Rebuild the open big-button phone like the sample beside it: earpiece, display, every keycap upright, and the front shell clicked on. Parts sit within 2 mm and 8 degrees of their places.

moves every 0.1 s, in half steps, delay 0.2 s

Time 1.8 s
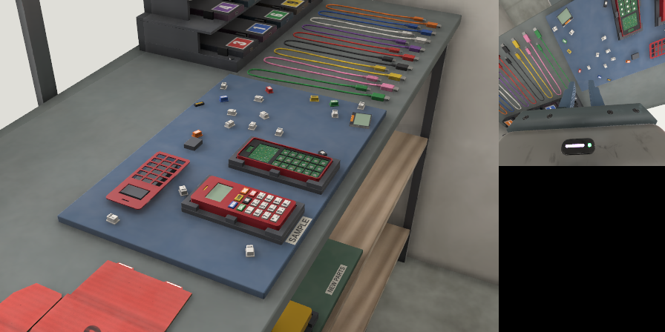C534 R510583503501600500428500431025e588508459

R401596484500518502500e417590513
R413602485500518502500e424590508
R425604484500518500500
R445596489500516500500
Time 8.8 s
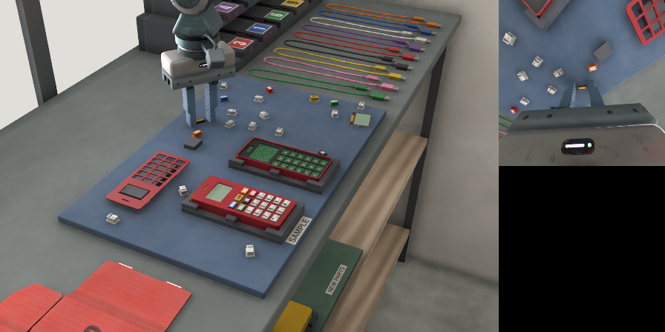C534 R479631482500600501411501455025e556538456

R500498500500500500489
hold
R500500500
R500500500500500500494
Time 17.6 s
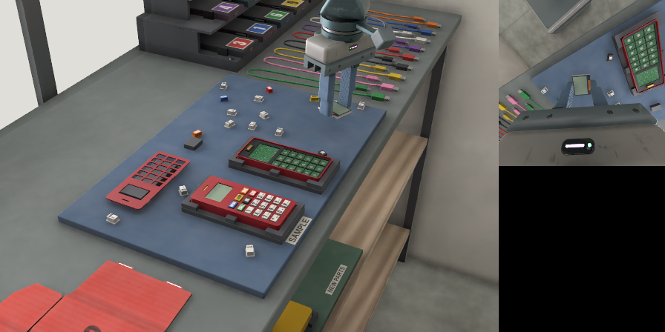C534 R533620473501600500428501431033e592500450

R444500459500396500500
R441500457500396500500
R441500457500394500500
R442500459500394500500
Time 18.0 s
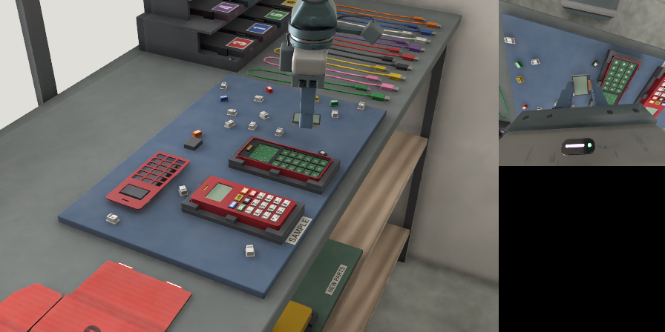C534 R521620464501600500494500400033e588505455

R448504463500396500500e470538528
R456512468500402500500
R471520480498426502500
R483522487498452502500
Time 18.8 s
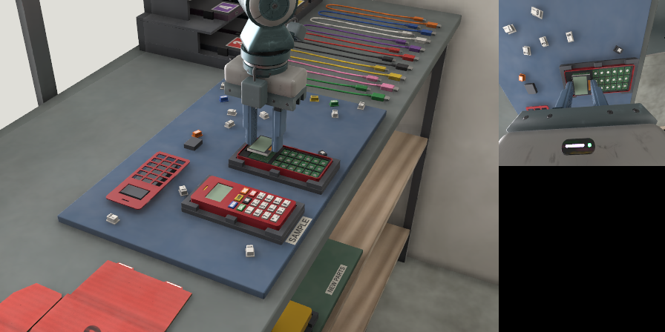C534 R504624453501600500589499454033e577518463

hold
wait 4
R500502500
R500504500
R500506500
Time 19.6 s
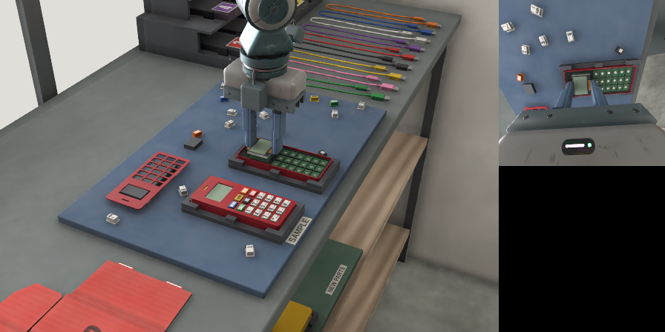C534 R504625453501600500589499454033e577518463

hold
R502502500
R502502500
hold
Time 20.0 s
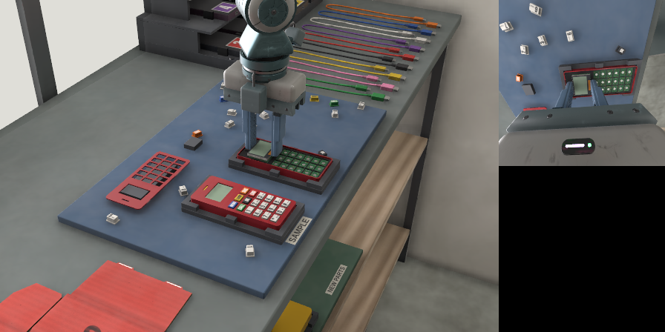C534 R504626453501600500589499454033e576518463

hold
hold
R500500500500500500510
R500500500500500500507
hold
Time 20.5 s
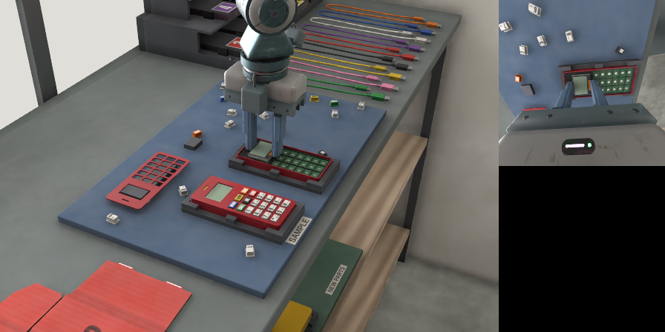C534 R505626453501600500589499454033e576518463

hold
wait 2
R500490500
R500480502500500500479
R501470512
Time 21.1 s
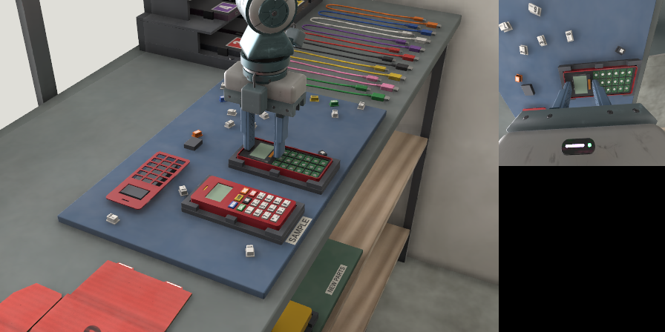C534 R505626453501600500589499454040e576518463

R500468530
R500478562500498500500
R499492594
R498500612500498500500
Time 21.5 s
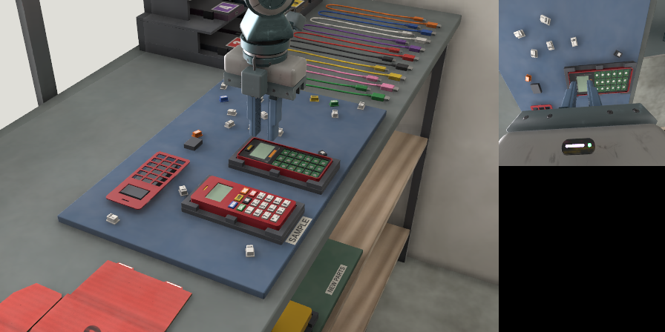C534 R504620457501600500589499454019e579516463

R499500618500498500500e515534551
R499500618500498500500
R499502618500498500500
R498508606500498500500
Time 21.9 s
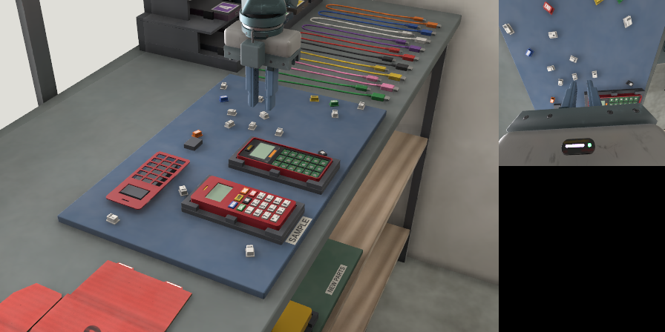C534 R504620479501600500590499456019e582521472

R499514590500498500500
R499522560
R498528532
R499522512
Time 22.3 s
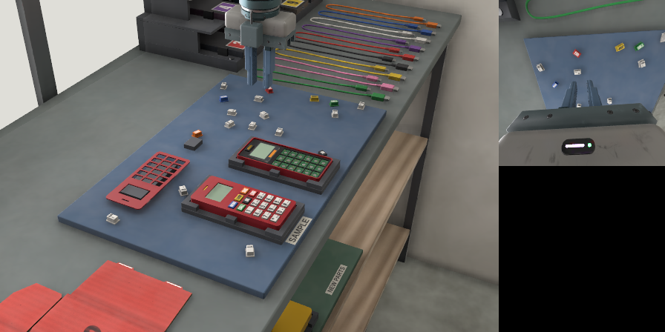C534 R504622500502600499590498457019e583529480

R500514504
hold
hold
hold
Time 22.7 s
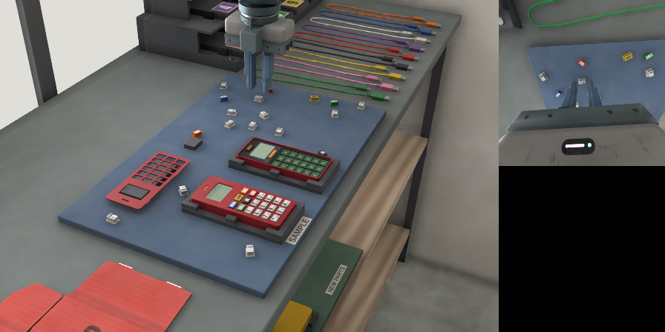C534 R504626503502600500590498457019e582533482

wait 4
R500508500
R500518500500498500500
R500522500
R500516500
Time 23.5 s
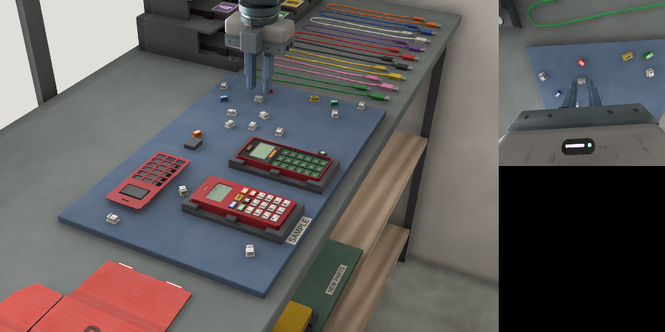C534 R504626503501600500590499457019e582533482

R500510498
R500508498
hold
hold
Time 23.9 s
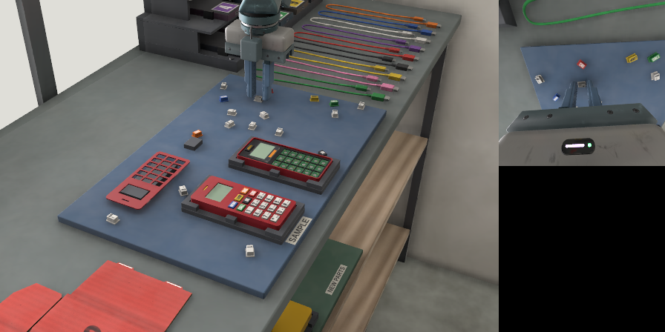C534 R504630502502600500591498458019e581534482

R500500500500500500490
hold
hold
R500500500500500500495
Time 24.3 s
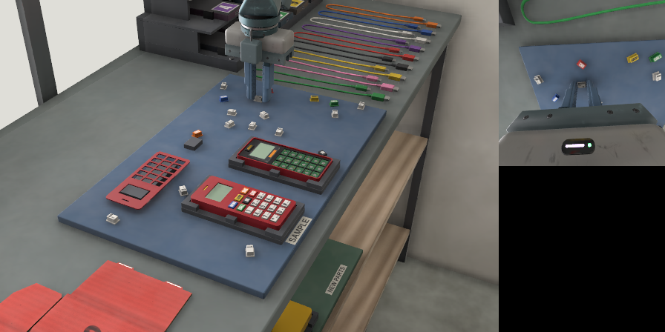C534 R504631502502600500591499458019e581535482

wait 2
R500490500500500502504
R500478498500504502500
R505466488500516502500
R510462469500532500500
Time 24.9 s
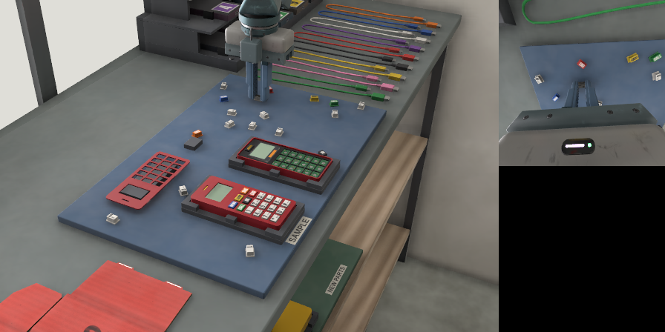C534 R504630502501600500591499458012e581534482

R518460435500552500500
R526464402500568500500
R533478382500576500500e514426435
R537492378498578498500
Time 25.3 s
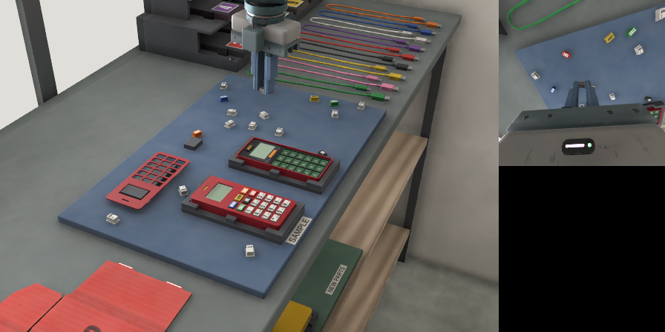C534 R507622493500600500575500434012e583526478

R537500378498578498500
R535500376498578500500
R535500374500578500500
R537502380498578498500
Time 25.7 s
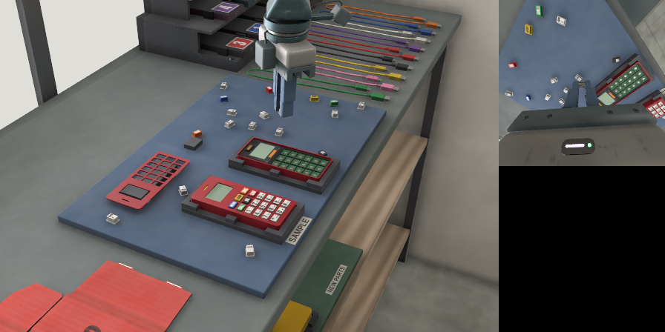C534 R514620468500600500530500405012e585512463

R534506390498578498500
R529510406498574500500
R518514437500556500500
R510516467500536500500
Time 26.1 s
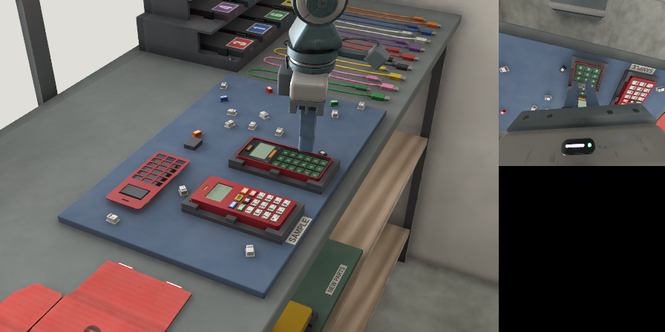C534 R521621445500600500475500403012e586503446

R503514488498518500500
R500510496
R500506500500500500500
R500502502
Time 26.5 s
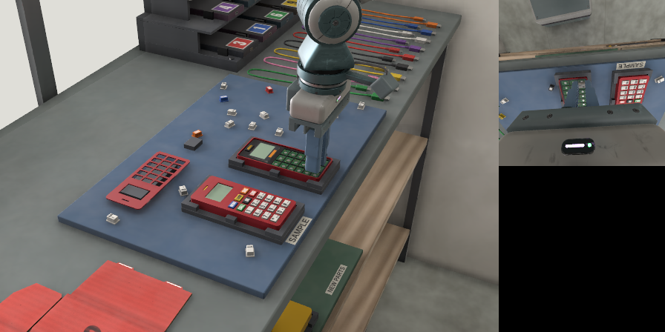C534 R523624438500600500454500411012e584501440

hold
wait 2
R500504500
R500508500
R500508500
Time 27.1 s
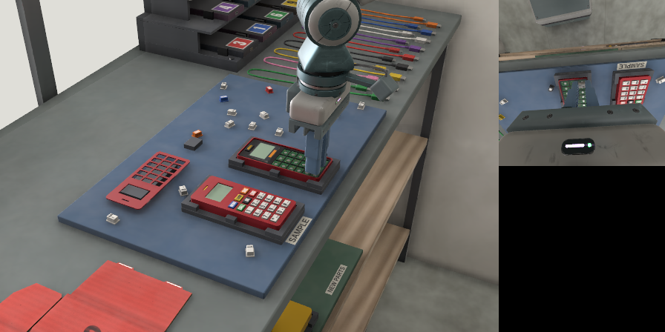C534 R523624438500600500454500411012e584502440

R500506500
R500504500
R500504500500500500510
R500502500500500500507
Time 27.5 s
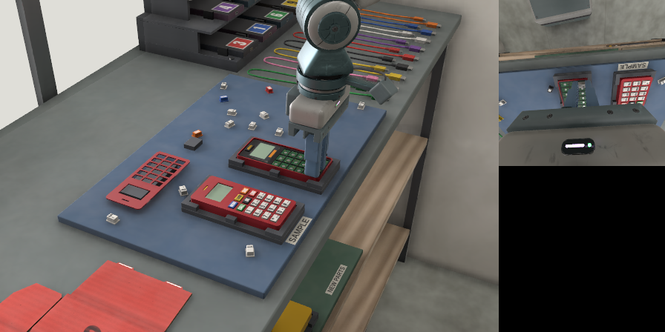C534 R523626438500600500454500411012e583502440

hold
hold
hold
hold
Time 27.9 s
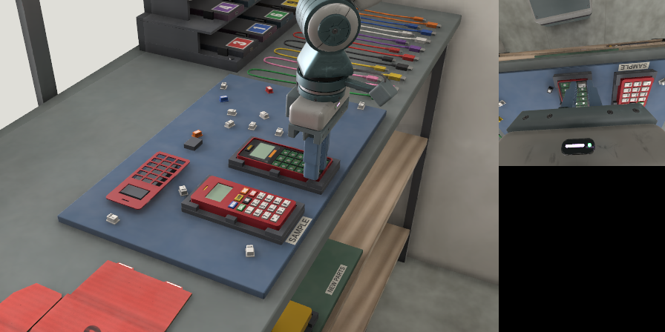C534 R523626438500600500454500411019e582502440

R500490500500500498500
R498480502500498498500
R493472510500484498500
R485470525500466500500
R469480554500442500500e503514548
R454492579500424500500
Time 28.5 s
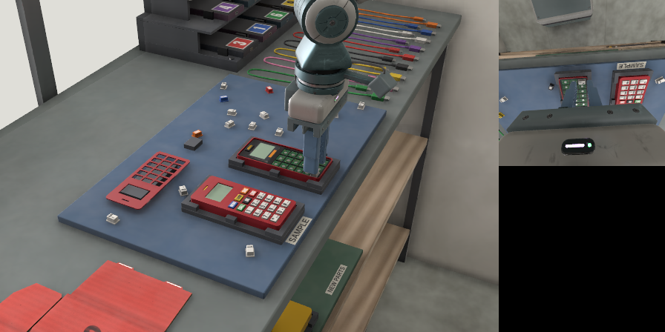C534 R522623439501600500458501409019e584502440

R443500593500416500500
R441500595500416500500
R441500597500416500500
R442500599500414500500
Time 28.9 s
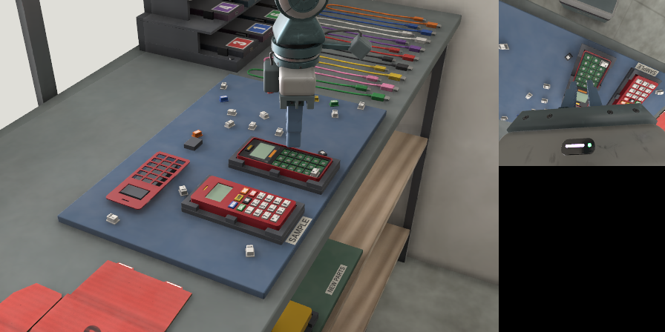C534 R514620453501600500505500400019e583507452

R442500599500414500500
R441500595500414502500
R447506587500416502500
R454514575500420502500
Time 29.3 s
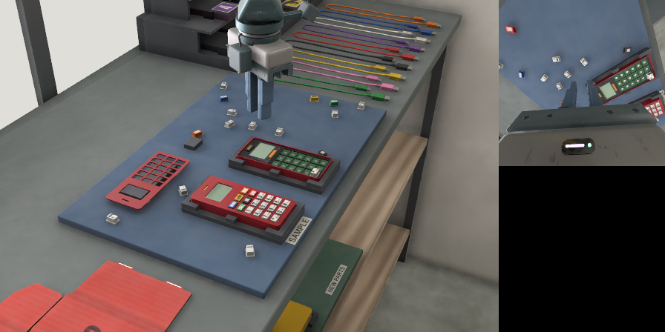C534 R502620473502600500561499421019e578520466

R471522550500440500500e482560533
R484528527500460500500
R493522510
R498512504502494502500
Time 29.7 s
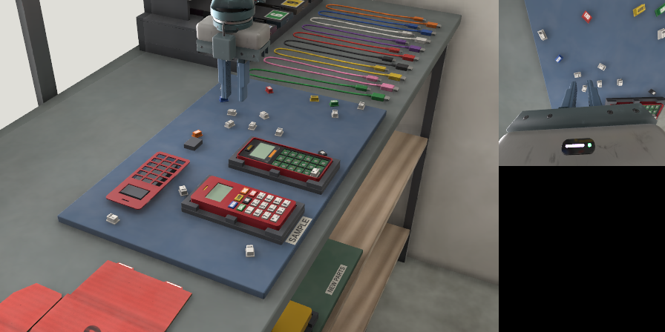C534 R493623488502600500593498463019e574534476

R500504500
hold
hold
hold
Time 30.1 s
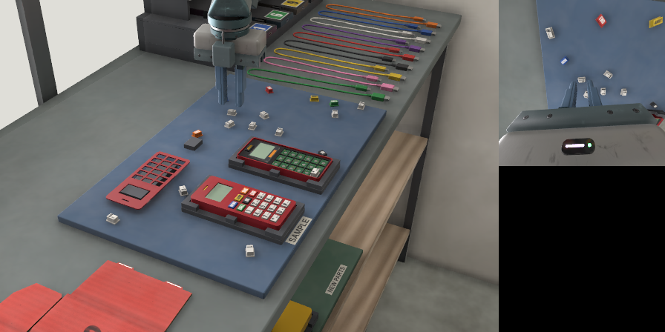C534 R492626489501600500596499471019e573537477

hold
R500510500
R500518498
R500522498
R500516498
R500512500
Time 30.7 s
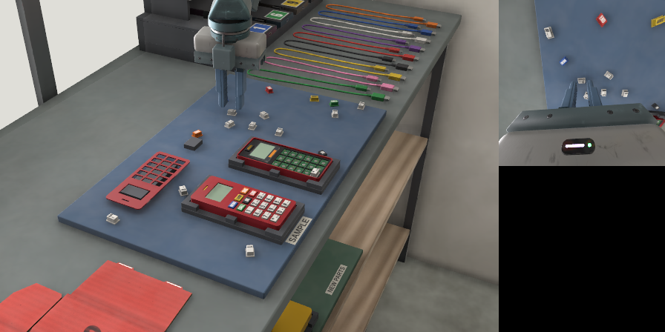C534 R492628489501600500596499471019e572537477

R500508500
hold
hold
R500498500500500500490
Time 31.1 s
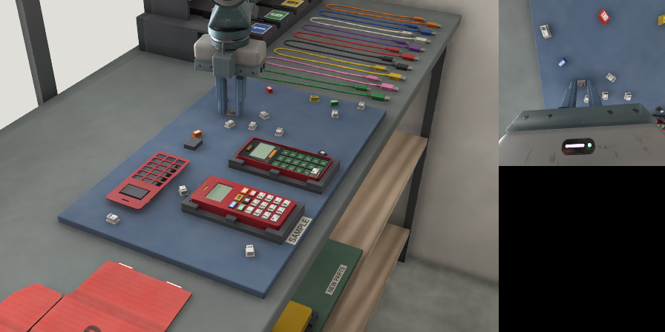C534 R492631489501600500596499471019e572538477

hold
hold
R500500500500500500495
hold
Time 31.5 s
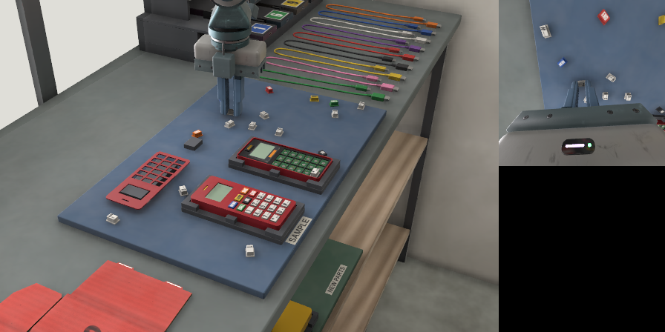C534 R492631489501600500596499471012e572538477

hold
R500500500500500500504
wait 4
R500490500
R502480498500504502500
R507468488500520502500
R516462469498542500500
R535460438498570500500
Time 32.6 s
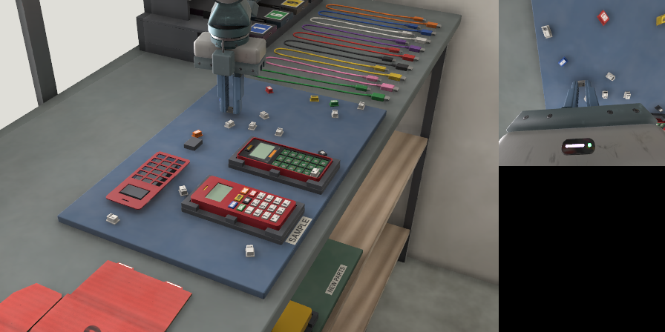C534 R492629489501600500595499470012e572537477

R551464407500590500500
R564476388500600498500
R565492382500602498500e526420426
R566502384498602498500
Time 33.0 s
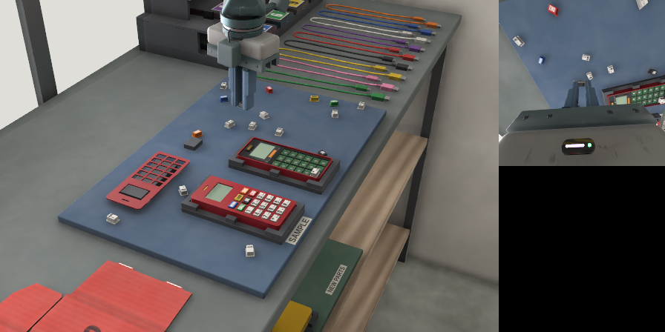C534 R498621478500600500573500432012e577524470

R566502384498602500500
R560504394498602500500
R551510411498598498500
R535514442498574498500
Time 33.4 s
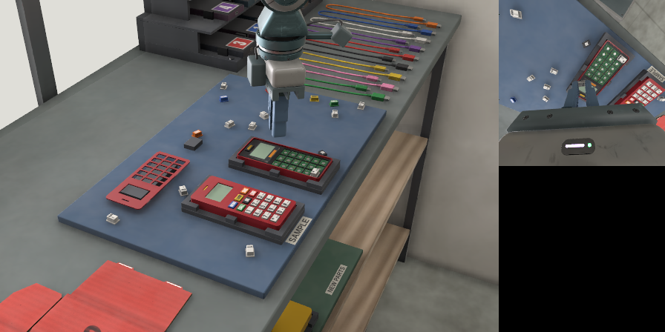C534 R511620454500600500510500400012e582508453

R518516467500548498500
R507514488500524500500
R502510496
hold
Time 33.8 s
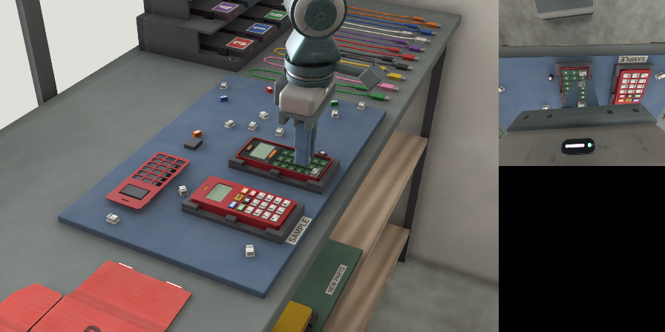C534 R519623440501600500457500410012e582503442

hold
hold
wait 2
R500504500
R500508502
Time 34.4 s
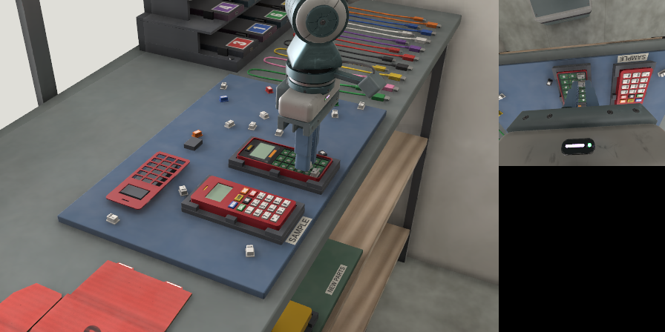C534 R519624440500600500454500411012e582503441

R500510502
R500508500
R500506500
R500504500500500500510
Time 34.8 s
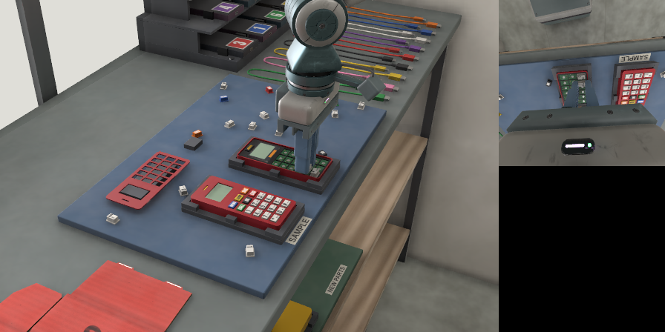C534 R519625440500600500454500411012e581504442

R500502500500500500507
hold
hold
hold
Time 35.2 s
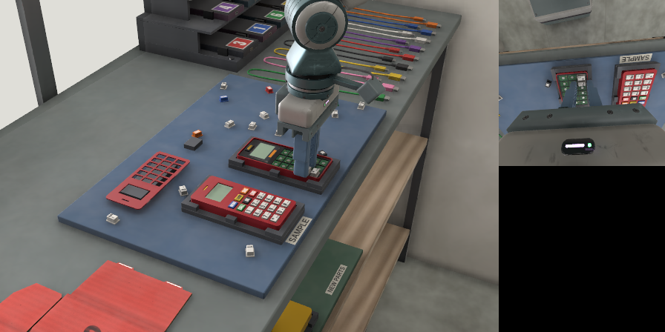C534 R519626440500600500454500411019e581504442

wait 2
R500490500
R502480502
R507470512
R516468527500498500500
R531478556500496500500
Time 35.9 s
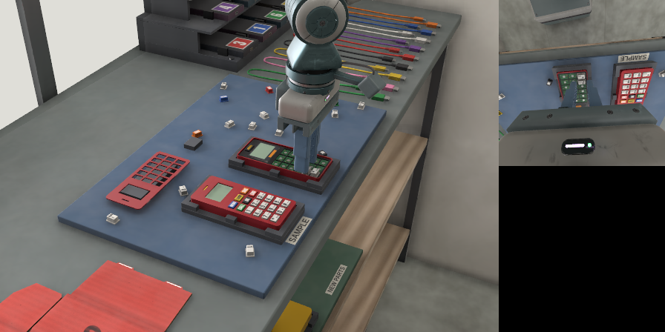C534 R519624440500600500454500411019e582503442

R547492583500496500500
R556500601498496500500e543492544
R558500605500494500500e545496546
R560500607500494500500
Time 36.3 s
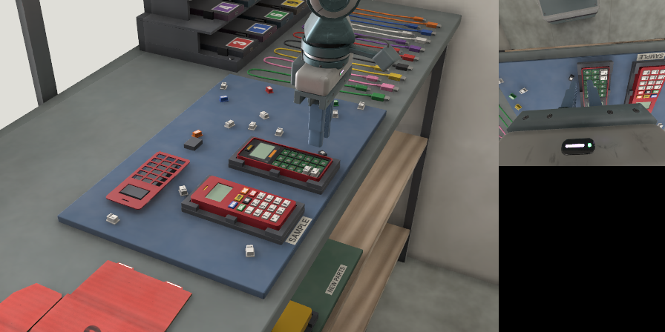C534 R527620453500600500456500410019e589500444

R560500605
R560500605500496498500
R558500603502494498500
R554506595502494500500
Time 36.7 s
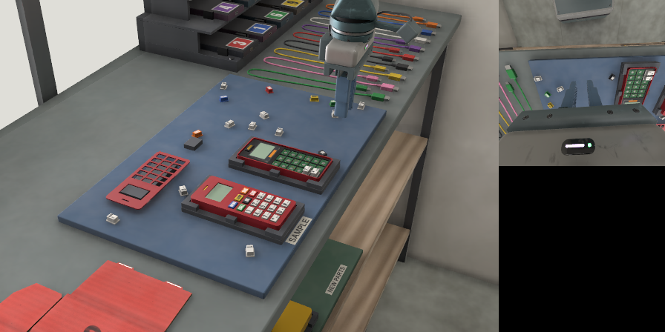C534 R539620474500600499459499409019e598500453

R545514582
R529524554500498500500
R516528529
R507520512
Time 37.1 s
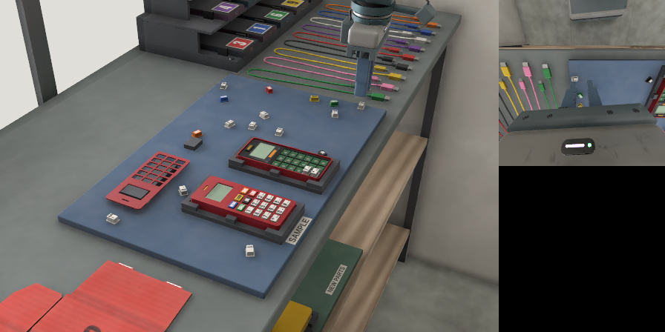C534 R550622493500600500462500408019e604501460

R502512504
hold
hold
hold
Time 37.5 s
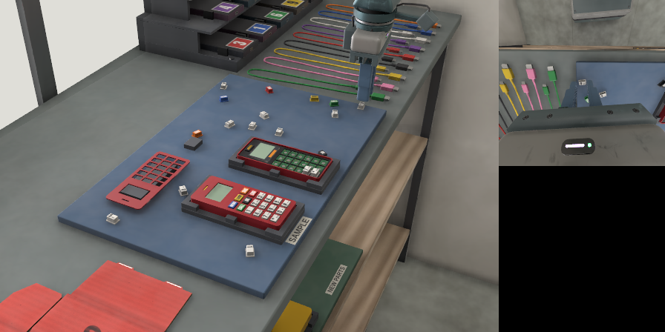C534 R551626495501600499463500407019e603503464

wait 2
R500510500500498500500
R502518498
R502520498
R500516500
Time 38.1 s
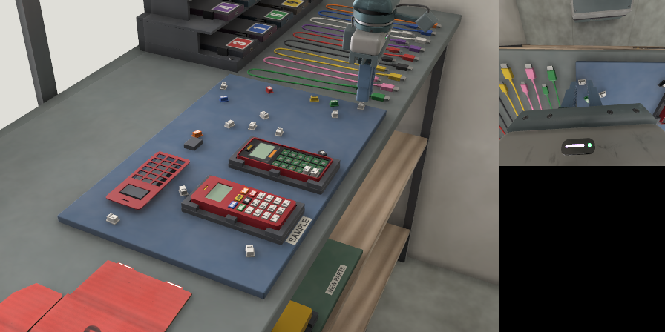C534 R551626495501600500463500407019e603504464

R500512500
R500508500
R500504500
hold
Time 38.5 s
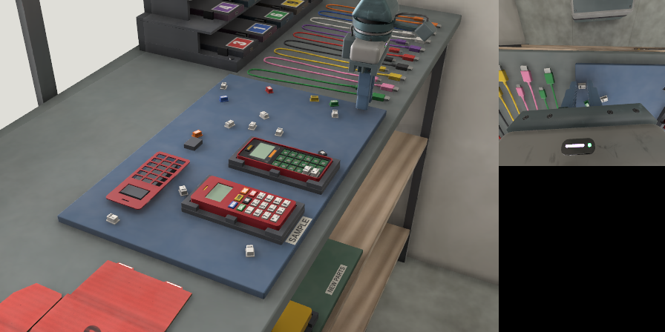C534 R551630495501600499463500407019e601505466

hold
R500500500500500500490
hold
hold
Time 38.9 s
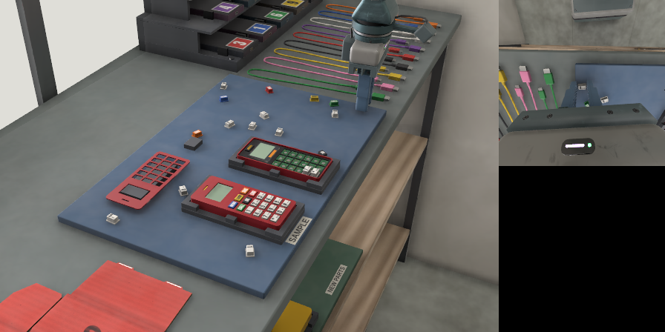C534 R551630495501600500463500407019e601505466

R500500500500500500495
hold
hold
R500500500500500500504
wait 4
R500490500502500500500
R500478498502496500500
R495468490502478500500
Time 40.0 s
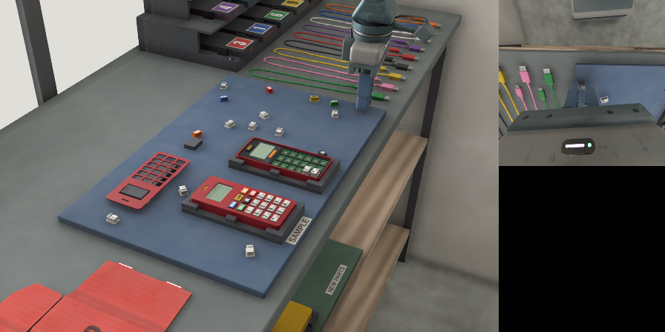C534 R551630495501600500463500407012e601505466

R489464481500456498500
R476462461500426498500
R463464444500404498500e514492495
R456480430500392500500
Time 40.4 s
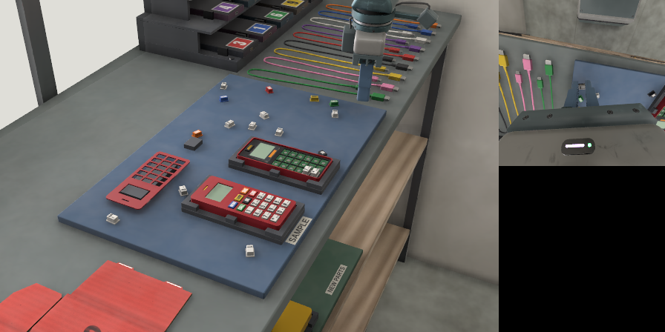C534 R549624492501600501484501401012e603503463

R454494429498392500500
R454500427498392498500
R454500427500392498500
R454500425500390500500
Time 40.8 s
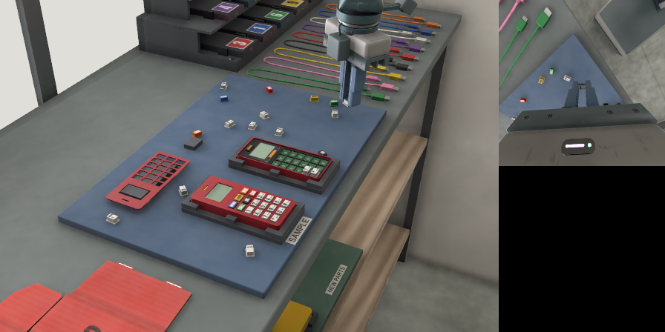C534 R540620478501600500556500417012e604502463

R454500427498392500500
R452498427498392500500e473528526
R454500427498392500500
R454500427498392500500
